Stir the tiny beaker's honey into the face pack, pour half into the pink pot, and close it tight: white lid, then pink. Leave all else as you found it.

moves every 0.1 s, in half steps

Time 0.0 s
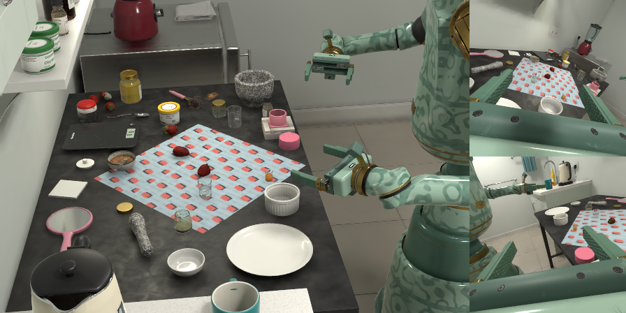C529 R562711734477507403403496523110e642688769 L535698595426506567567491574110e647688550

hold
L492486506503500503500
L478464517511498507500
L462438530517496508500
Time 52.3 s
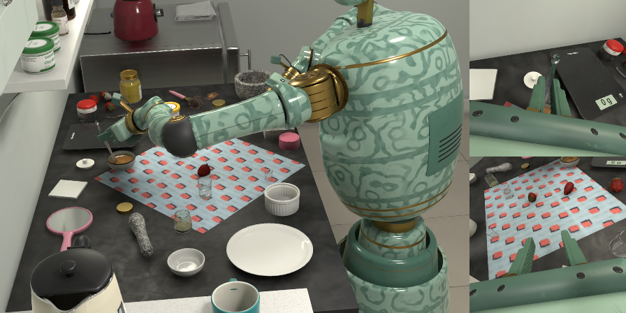C529 R511728715431555453444500583044e599681790 L400731693423550540546500589011e465686604

L513498487
L524498477
L532498485
L536498502e501494494
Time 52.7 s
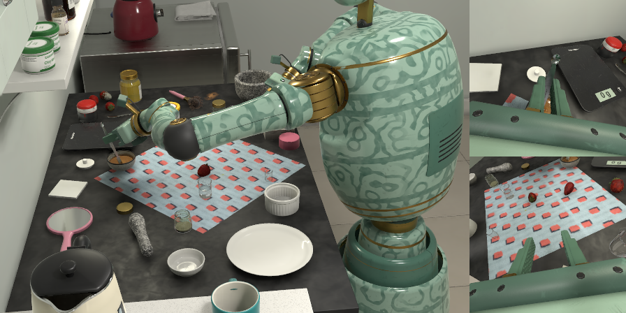C529 R511728715431555453444500583044e599681790 L405731690423550540546500589011e466686600

L528500521
L515500534
L498500534
L483498529
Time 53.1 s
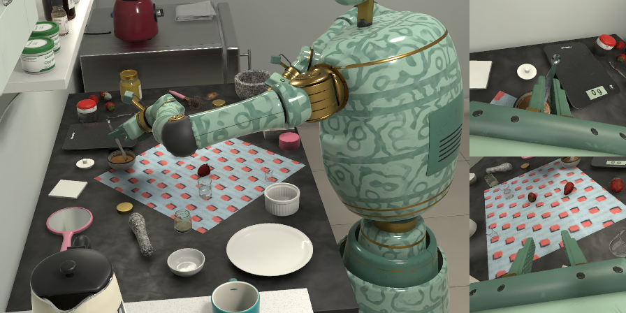C529 R511728715431555453444500583044e599681790 L407731696423550539546500589011e465686605

L470498514
L466498496
L472498479
L485498468
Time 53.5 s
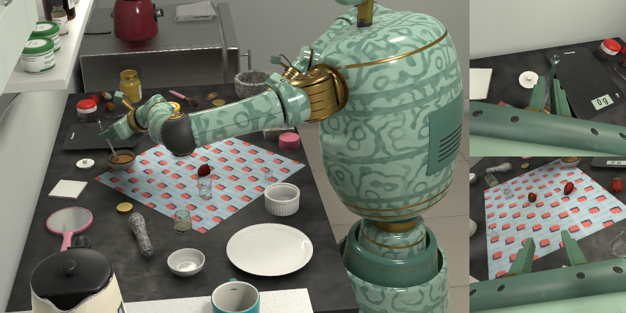C529 R511728715431555453444500583044e599681790 L401731695423550539545500589011e464686607

L506498464
L522498468
L532498485
L534498502
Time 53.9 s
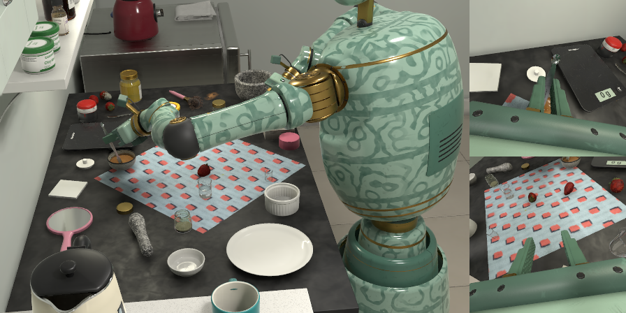C529 R511728715431555453444500583044e599681790 L405731690423550540546500589011e466685601

L528500521
L517500533
L496498534
L481498530
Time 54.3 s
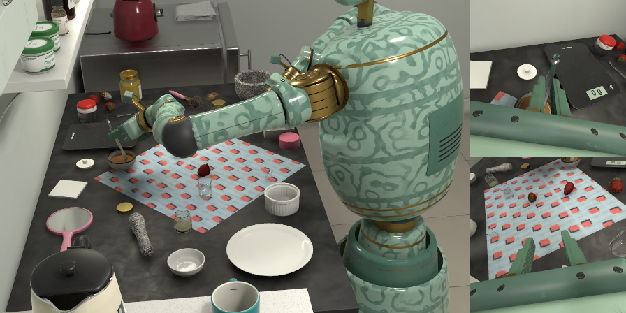C529 R511728715431555453444500583044e599681790 L407731696423550539545500589011e465687605

L470498514
L466498496
L474498478
L487498466
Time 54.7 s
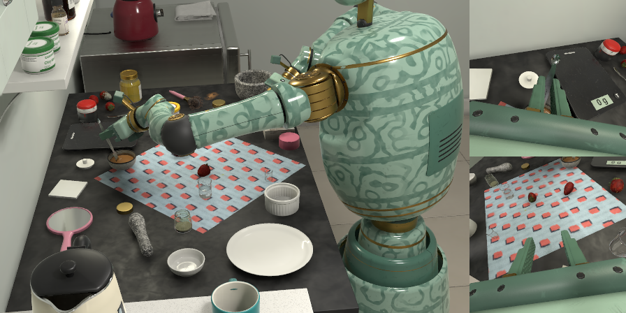C529 R511728715431555453444500583044e599681790 L401731695423550539545500589011e465686607

L506500464
L519500470
L530498486
L536498502
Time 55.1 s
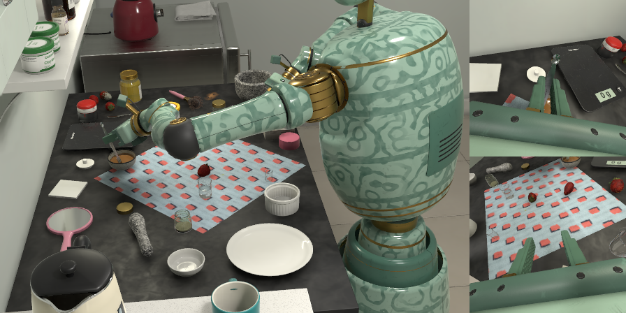C529 R511728715431555453444500583044e599681790 L405731690423550540546500589011e466686601

L530498521
L517500533e492500525
L496500534
L481498529
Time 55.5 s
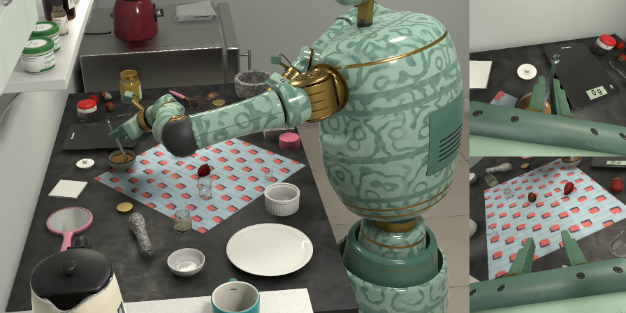C529 R511728715431555453444500583044e599681790 L407731696423550539546500589011e465686605

L470498514
L466498496
L474498480
L485498468
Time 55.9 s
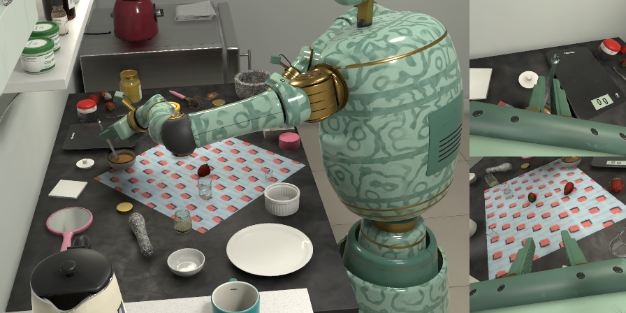C529 R511728715431555453444500583044e599681790 L401731695423550539545500589011e464686607

L504498464
L522498468
L532498485
L534498502
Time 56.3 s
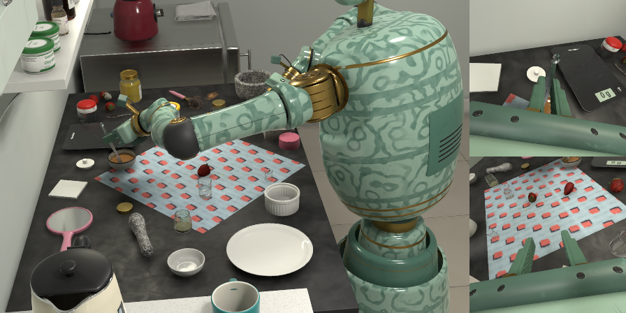C529 R511728715431555453444500583044e599681790 L405731690423550540546500589011e466685601

L528500521
L517500533
L498498534
L481498529
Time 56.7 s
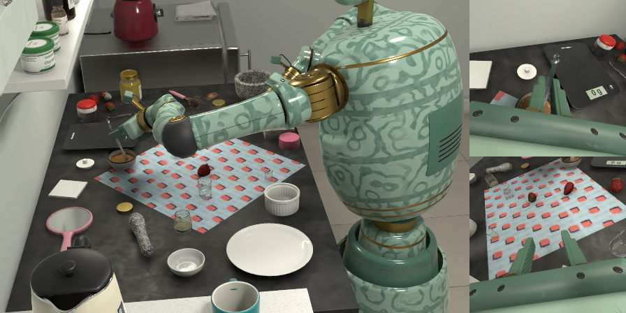C529 R511728715431555453444500583044e599681790 L407731696423550539545500589011e465687605

L470498514
L466498496
L474498480
L487498468
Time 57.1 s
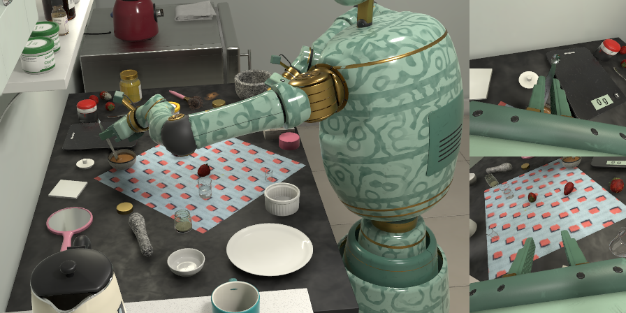C529 R511728715431555453444500583044e599681790 L401731695423550539545500589011e465686607

L504498464
L520500468
L532500485
L536498504
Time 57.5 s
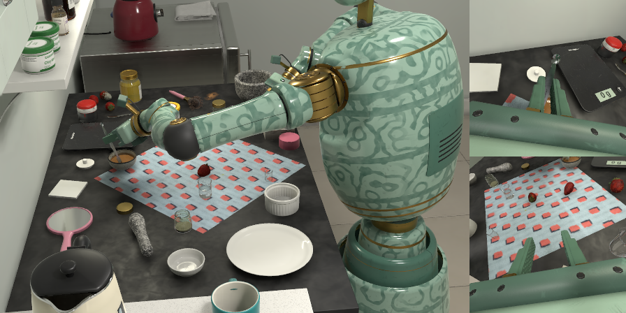C529 R511728715431555453444500583044e599681790 L405731690423550540546500589011e466686601

L528498521
L517498533e492498525
L498500534
L481498529
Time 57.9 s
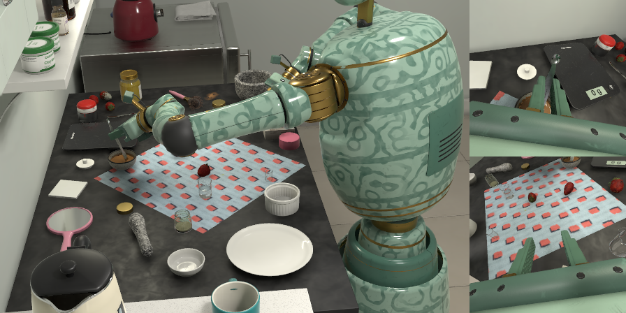C529 R511728715431555453444500583044e599681790 L407731697423550539546500589011e465686605

L470498514
L466498496
L474498480
L485498468
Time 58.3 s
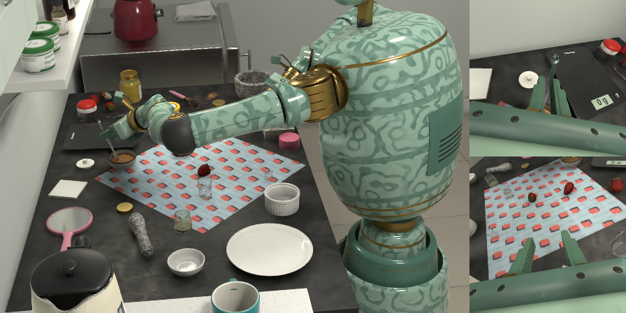C529 R511728715431555453444500583044e599681790 L401731695423550539545500589011e464686607

L493498476
hold
hold
hold
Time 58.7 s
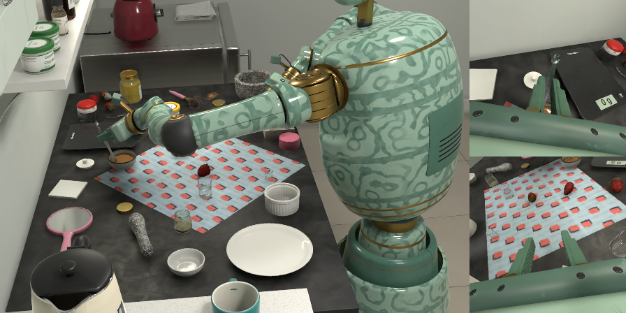C529 R511728715431555453444500583044e599681790 L400731693423550539546500589011e465686604

hold
L513498487
L526498477
L532498485
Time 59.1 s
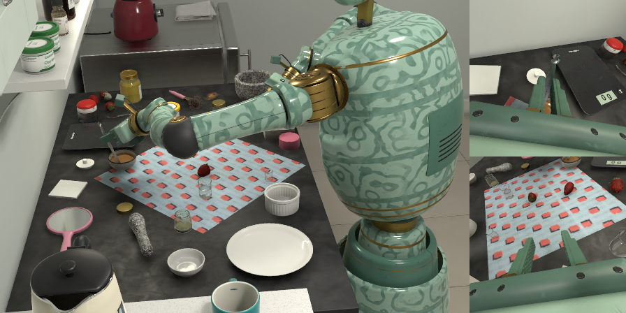C529 R511728715431555453444500583044e599681790 L403731690423550540546500589011e466685601

L534500502
L528500521
L517498533
L498498534
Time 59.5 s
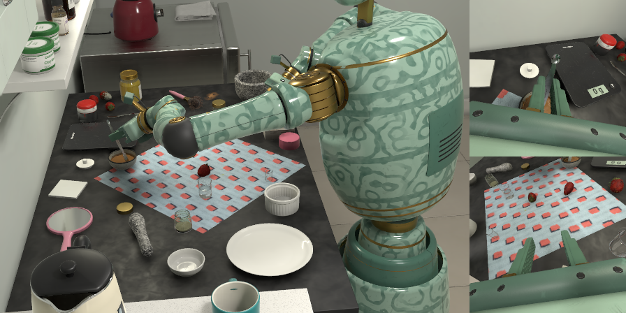C529 R511728715431555453444500583044e599681790 L408731695423550540546500589011e465686603

L481498530
L470500514500502500500
L466498496
L474498478
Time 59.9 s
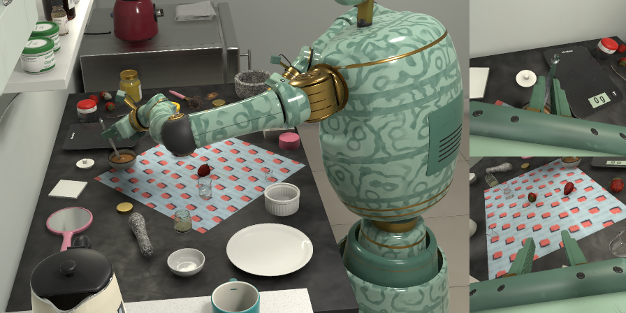C529 R511728715431555453444500583044e599681790 L402731697423550540546500589011e464687607

L487498466
L504500464
L519500470
L532498485
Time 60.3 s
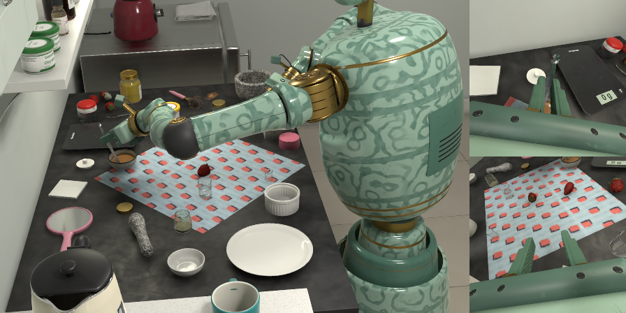C529 R511728715431555453444500583044e599681790 L403731690423550540546500589011e466686601

L536498502
L528498521
L517500533
L498500534e490498535
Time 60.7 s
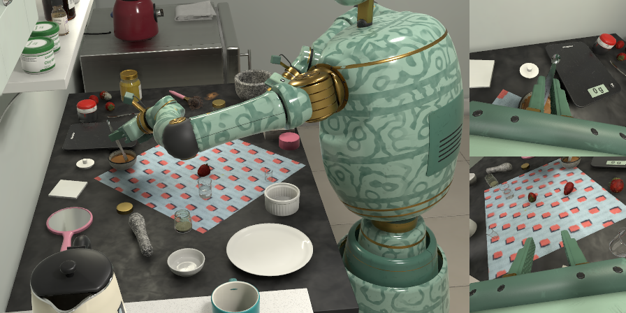C529 R511728715431555453444500583044e599681790 L408731695423550540546500589011e466687603

L481498530
L468498513
L466498496
L474498480
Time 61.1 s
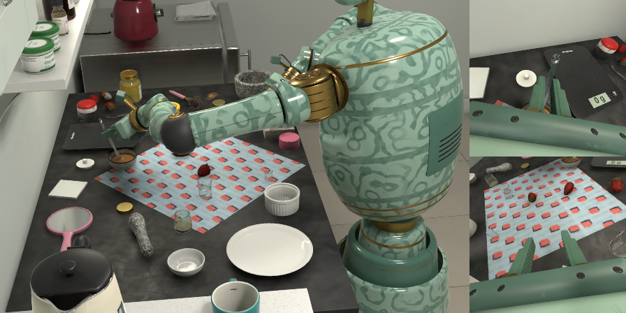C529 R511728715431555453444500583044e599681790 L401731697423550540546500589011e464686608

L487498466
L506498464
L521498470
L532498485
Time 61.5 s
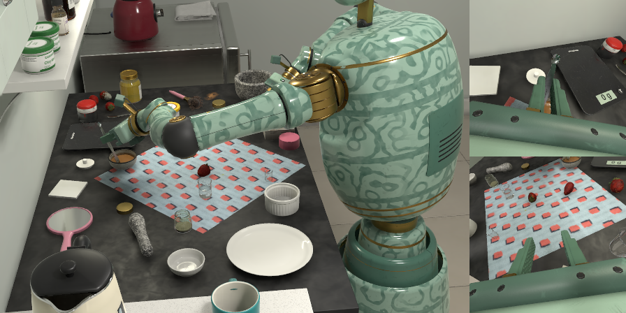C529 R511728715431555453444500583044e599681790 L403731690423550540546500589011e466685602

L534498502
L529500519
L517500533
L496498534
